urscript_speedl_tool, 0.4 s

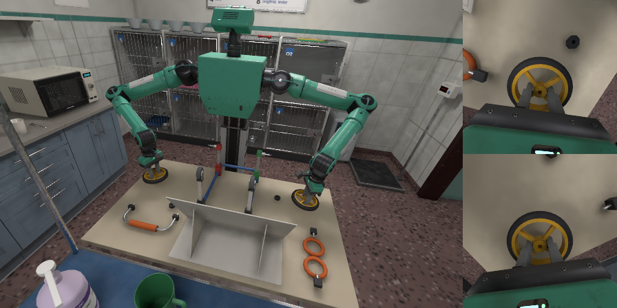R -358 686 881, 9 100 -2, -58 3 -82, 30. L 386 687 743, -11 99 3, 2 -2 100, 30. Base. Camera 761, 3 52 85, 100 -5 0

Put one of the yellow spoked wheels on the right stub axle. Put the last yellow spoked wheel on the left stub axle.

speedl(in_tool([0.032, -0.091, -0.038, 0.24, 0.63, -0.17]), a=5) # right
rq_move(207) # right
speedl(in_tool([0.061, 0.101, -0.037, -0.13, 0.69, 0.09]), a=5) # left
rq_move(207) # left
set_base([0.000, 0.000, 0.000])
